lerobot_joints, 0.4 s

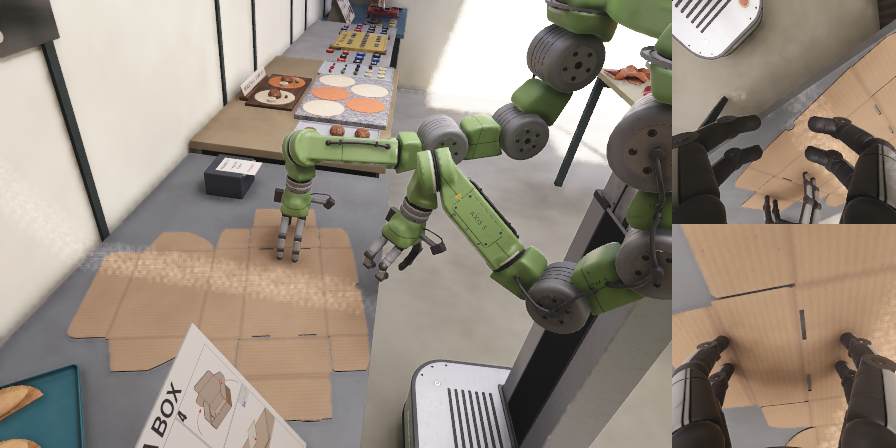R joints -10 16 52 25 32 -105 -49, 620 -106 17, 10 0 -100, -4 100 0, 124, tips 18 -69 146, 18 71 147, -18 70 147, -18 -70 147. L joints -34 -23 42 104 49 -146 -42, 390 38 72, 24 2 -97, 62 77 17, 46, tips 18 31 130, 18 -31 131, -18 -31 131, -18 31 131. Torso joints 677. Base. Camera 471 764 697, 4 -81 -58, -99 -9 7
{"right_j1.pos": -10.0, "right_j2.pos": 16.1, "right_j3.pos": 51.5, "right_j4.pos": 24.8, "right_j5.pos": 32.4, "right_j6.pos": -105.1, "right_j7.pos": -48.9, "right_grip.pos": 98, "right_thumb_x.pos": 18.4, "right_thumb_y.pos": -69.0, "right_thumb_z.pos": 146.4, "right_index_x.pos": 18.4, "right_index_y.pos": 70.9, "right_index_z.pos": 146.5, "right_middle_x.pos": -18.4, "right_middle_y.pos": 70.2, "right_middle_z.pos": 146.8, "right_ring_x.pos": -18.4, "right_ring_y.pos": -70.3, "right_ring_z.pos": 146.8, "left_j1.pos": -33.8, "left_j2.pos": -23.1, "left_j3.pos": 42.1, "left_j4.pos": 103.8, "left_j5.pos": 48.7, "left_j6.pos": -145.6, "left_j7.pos": -41.8, "left_grip.pos": 36, "left_thumb_x.pos": 18.4, "left_thumb_y.pos": 30.8, "left_thumb_z.pos": 130.4, "left_index_x.pos": 18.4, "left_index_y.pos": -30.8, "left_index_z.pos": 130.6, "left_middle_x.pos": -18.4, "left_middle_y.pos": -30.8, "left_middle_z.pos": 130.6, "left_ring_x.pos": -18.4, "left_ring_y.pos": 31.1, "left_ring_z.pos": 130.9, "t1.pos": 677.5, "forward.pos": 0.0, "left.pos": 0.0, "turn_left.pos": 0.0}

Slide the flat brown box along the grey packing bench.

{"right_j1.pos": -6.9, "right_j2.pos": 11.2, "right_j3.pos": 56.5, "right_j4.pos": 24.6, "right_j5.pos": 35.6, "right_j6.pos": -110.3, "right_j7.pos": -45.9, "right_grip.pos": 97, "right_thumb_x.pos": 19.4, "right_thumb_y.pos": -70.6, "right_thumb_z.pos": 147.2, "right_index_x.pos": 18.4, "right_index_y.pos": 68.0, "right_index_z.pos": 147.1, "right_middle_x.pos": -18.4, "right_middle_y.pos": 70.6, "right_middle_z.pos": 146.7, "right_ring_x.pos": -18.4, "right_ring_y.pos": -70.6, "right_ring_z.pos": 146.7, "left_j1.pos": -45.4, "left_j2.pos": -19.4, "left_j3.pos": 29.4, "left_j4.pos": 111.1, "left_j5.pos": 32.1, "left_j6.pos": -133.0, "left_j7.pos": -73.2, "left_grip.pos": 36, "left_thumb_x.pos": 18.4, "left_thumb_y.pos": 31.4, "left_thumb_z.pos": 130.6, "left_index_x.pos": 18.4, "left_index_y.pos": -31.4, "left_index_z.pos": 131.0, "left_middle_x.pos": -18.4, "left_middle_y.pos": -31.4, "left_middle_z.pos": 131.0, "left_ring_x.pos": -18.4, "left_ring_y.pos": 31.1, "left_ring_z.pos": 131.1, "t1.pos": 677.3, "forward.pos": 0.0, "left.pos": 0.0, "turn_left.pos": 0.0}
